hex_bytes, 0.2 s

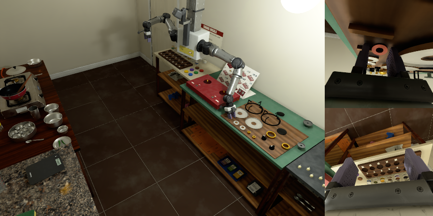R -185 1027 2564, 0 100 0, -42 0 91, 94. L 629 1356 1535, 26 87 -43, 86 0 51, 36. Base. Camera 2165, -1 63 78, 100 1 0

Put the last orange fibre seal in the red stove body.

80080080080080080000080B7F97FA8008008009CF800800800
